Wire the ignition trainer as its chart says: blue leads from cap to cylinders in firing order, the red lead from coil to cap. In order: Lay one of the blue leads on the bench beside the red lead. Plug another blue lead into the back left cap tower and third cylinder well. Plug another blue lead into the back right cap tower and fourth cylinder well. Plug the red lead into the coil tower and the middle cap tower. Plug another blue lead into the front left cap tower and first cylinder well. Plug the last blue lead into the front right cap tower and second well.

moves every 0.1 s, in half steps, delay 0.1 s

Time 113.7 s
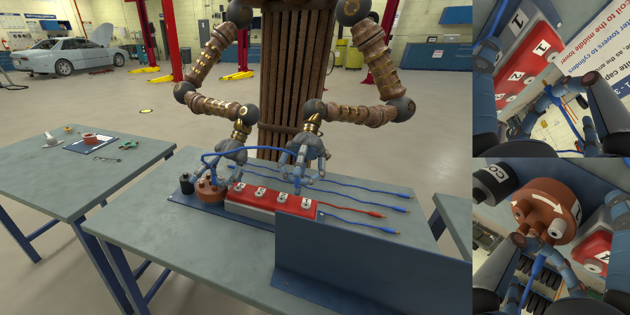C531 R481624407457581459569500428000t500493663i621500674m500505664r378500675e438563510 L548609388469563429592501460010t500514662i615500677m500485663r384500676e670575467

Ri495500503r502500501
R496502502t500514486i502500499m500478478r497500498
R492504500t500499494i515500491m500497490r486500491
R492506500t500487500i527500483m501514499r479500486
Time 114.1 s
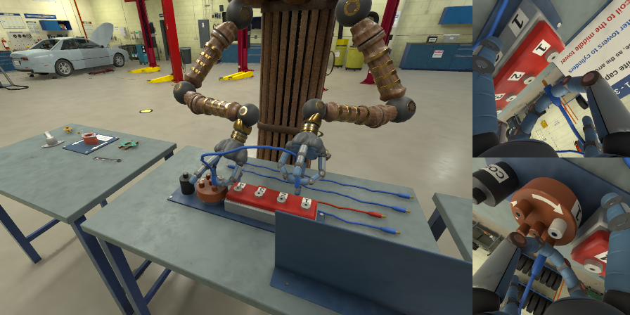C531 R481624407457581459569500428000t500493663i618500676m499506664r378500674e438563511 L548609388469563429592501460010t500514662i615500677m500485663r384500676e670575467

Rt500485501i522500486m501517500r478500484
Ri516500488r482500486
Rt500490504r488500489
R500500502t500492503r492500492
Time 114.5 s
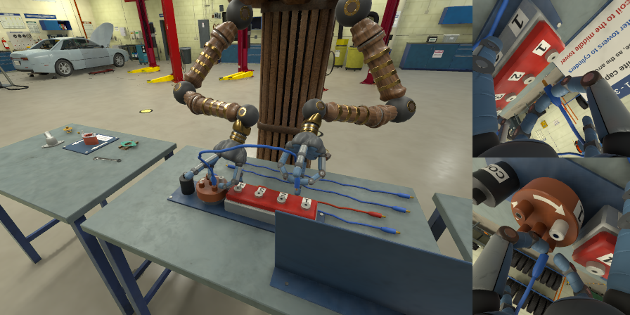C531 R480624407457581459569500428020t500481661i643500660m500521662r354500657e438563511 L548609388469563429592501460010t500514662i615500677m500485663r384500676e670575467

Rt500493503
R500498504t500494503r498500498
R500496504r500500501
R500494504t500496503r501500501
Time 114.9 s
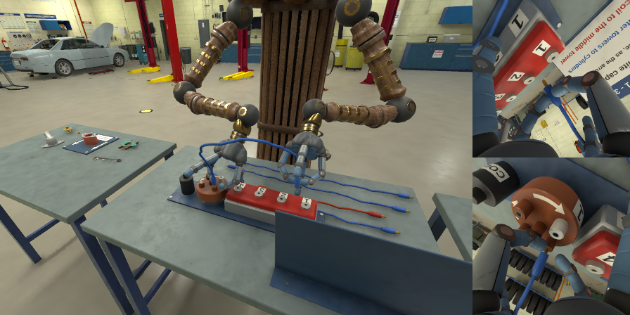C531 R480624407457581460569500428027t500476662i646500657m500523663r349500652e438563511 L549609388469563429592501460010t500514662i615500677m500485663r384500676e670575467

R500492504r503500503
R500488504t500500501r504500504
R498484502t500503499
R496482498t500504498
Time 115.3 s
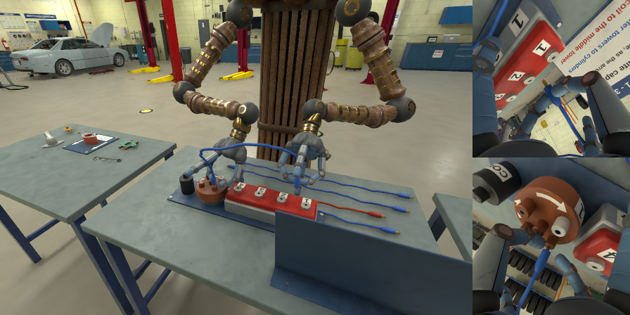C531 R480622407457581460569500428030t500473665i646500657m500523663r354500657e438563511 L548609388469563429592501460010t500514662i615500677m500485663r384500676e670575467

R492482496r499500499
R486486494t500502499
R482492494
R486496496r499500499
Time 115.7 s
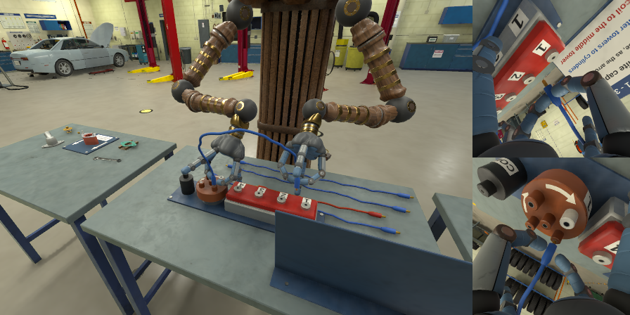C531 R478619406457581460569500428026t500477663i646500657m500523663r355500658e437562510 L548609388469563429592501460010t500514662i615500677m500485663r384500676e670575467

R492496498
hold
hold
R500500502
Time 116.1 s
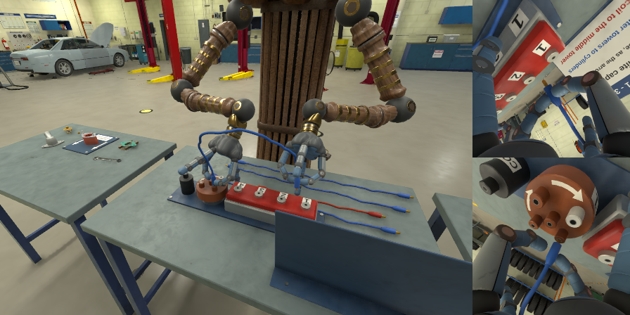C531 R476619405457581460569500428026t500477663i646500657m500523663r355500659e436561510 L548609388469563429592501460010t500514662i615500677m500485663r384500676e670575467

hold
hold
Rt500504500m500496500r499500499
Rt500505500m500495500
Rt500505500
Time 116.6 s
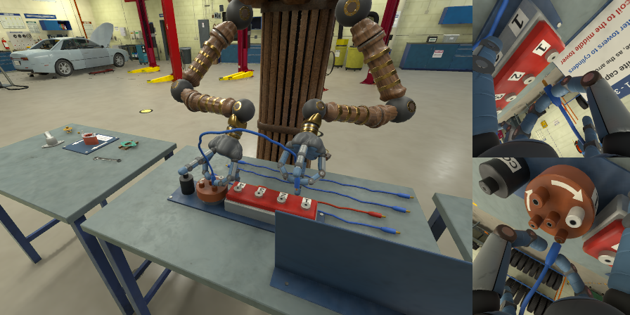C531 R476619405457581459569500428025t500478663i646500657m500522663r355500659e436561510 L548609388469563429592501460010t500514662i615500677m500485663r384500676e670575467

Rt500505500m500495500
Rt500505500m500495500
Rt500505500m499500500
Rt500505496i498500502m500491494r499500499
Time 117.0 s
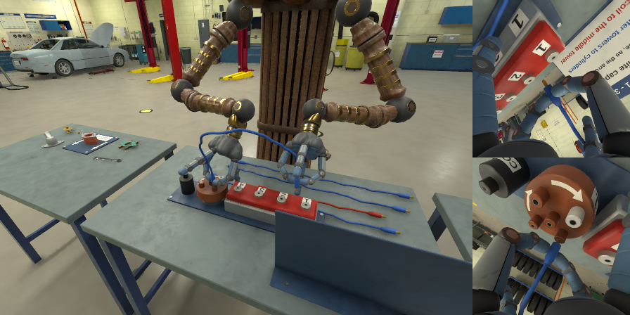C531 R476619405457581459569500428013t500484663i646500657m500517663r356500660e436561510 L548609388469563429592501460010t500514662i615500677m500485663r384500676e670575467

Rt500513489i494500505m500479483r502500502
Rt500519483i492500506m500469473r506500505
Rt500520483i492500506m500469472r508500507
Ri492500506r509500507
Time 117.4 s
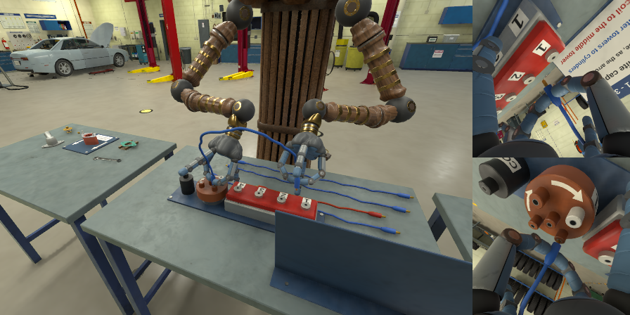C531 R476619405457581459569500428010t500486662i641500661m500516662r359500662e436561510 L548609388469563429592501460010t500514662i615500677m500485663r384500676e670575467

Ri492500506r507500505
Ri492500505r506500504
Ri492500505
Ri492500505r505500503
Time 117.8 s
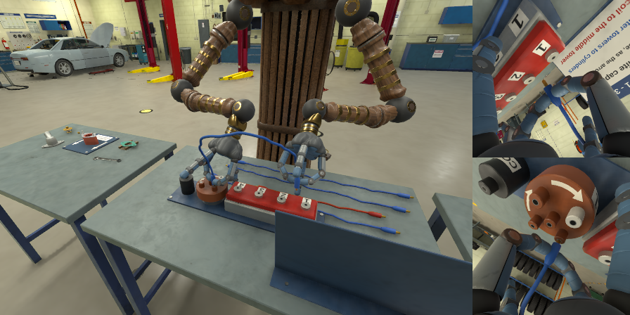C531 R476619405457581459569500428009t500487662i632500668m500516662r368500669e436561510 L548609388469563429592501460010t500514662i615500677m500485663r384500676e670575467

Ri492500505r505500503
Ri492500504r505500503
Ri491500504r505500503
hold
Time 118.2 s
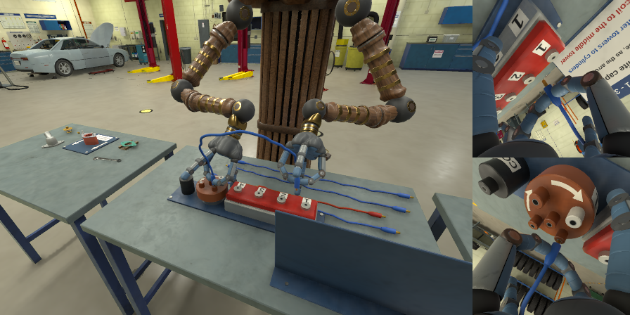C531 R476619405457581459569500428009t500487662i623500674m500516662r374500672e436561510 L548609388469563429592501460010t500514662i615500677m500485663r384500676e670575467

R500496504
hold
hold
R502498504
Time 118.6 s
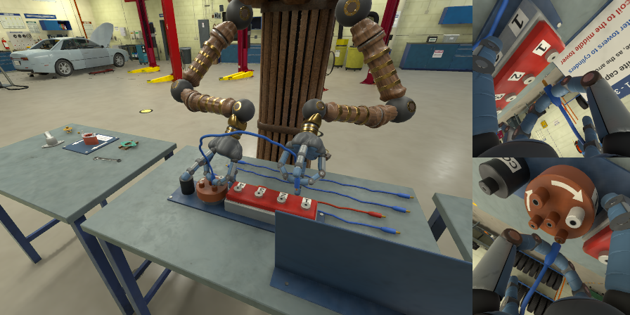C531 R476619405457581459569500428009t500487662i616500676m500516662r377500674e436561511 L548609388469563429592501460010t500514662i615500677m500485663r384500676e670575467

R504502506
R504508506
R502514504
R502516504
